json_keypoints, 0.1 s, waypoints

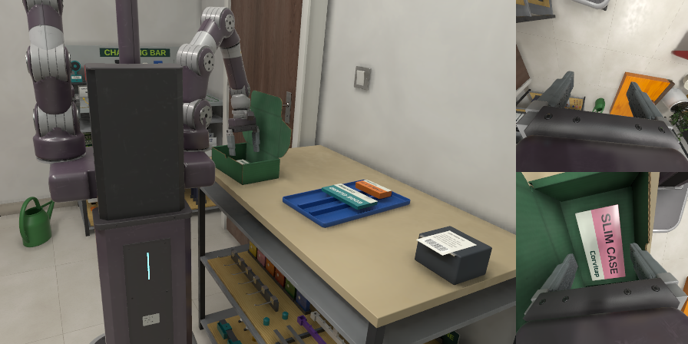R 201 -426 84, -18 -4 -98, -17 98 -1, 94. L 319 190 195, 14 2 -99, -7 100 1, 94. Base. Camera -1203 133 544, 86 -38 -34, -39 -92 4
{"right": {"points": [222.9, -420.7, 201.7, 210.7, -482.2, 84.5, 190.8, -369.9, 83.1]}, "left": {"points": [301.8, 187.2, 313.3, 314.7, 246.7, 195.2, 323.0, 133.0, 193.8]}, "base": [0.0, 0.0, 0.000]}

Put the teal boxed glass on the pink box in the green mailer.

{"right": {"points": [153.1, -435.1, 251.5, 139.2, -495.8, 134.2, 120.7, -383.4, 133.5]}, "left": {"points": [301.1, 187.6, 313.3, 314.4, 246.7, 195.1, 322.8, 133.0, 194.2]}, "base": [-0.1, 0.0, 0.001]}
